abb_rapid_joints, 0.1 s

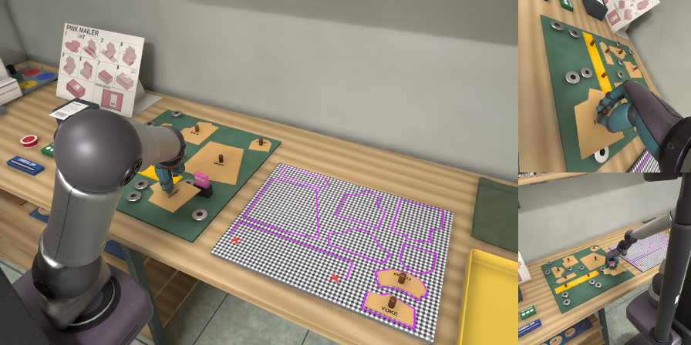R joints 86 30 92 129 -11 24 -37, 405 54 88, 0 0 -100, 71 71 0, 4, tips 15 36 124, 24 52 125, 6 57 125, -10 40 59, -21 39 54. Torso joints 563. Base. Camera -182 -523 746, 70 36 -61, 45 -89 -1
MoveAbsJ [86.0,29.9,92.2,129.2,-10.7,24.1,-37.3], vmax, fine, tool0;
g_MoveTo 3.9;
Set_thumb [15.0,35.9,123.8];
Set_index [24.4,52.5,125.3];
Set_middle [5.8,57.2,124.9];
Set_ring [-9.6,40.1,59.5];
Set_little [-20.5,38.8,54.0];
Set_torso [562.8];
Set_base [0.0,0.0,0.0];

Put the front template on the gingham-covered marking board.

MoveAbsJ [96.8,27.9,98.3,122.6,-8.7,31.7,-34.7], vmax, fine, tool0;
g_MoveTo 0.0;
Set_thumb [17.0,48.9,119.8];
Set_index [22.4,46.5,123.3];
Set_middle [5.6,50.3,122.1];
Set_ring [-9.7,40.2,58.0];
Set_little [-20.5,39.8,52.0];
